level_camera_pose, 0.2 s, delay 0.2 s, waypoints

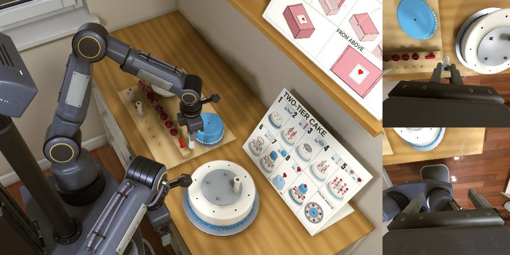R -101 906 415, 0 100 0, 47 0 -88, 110. L -10 1049 801, 0 100 0, 33 0 -94, 22. Base. Camera 1238, -1 78 62, 100 1 0
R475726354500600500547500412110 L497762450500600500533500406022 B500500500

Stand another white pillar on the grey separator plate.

L516760433501600499517499401000
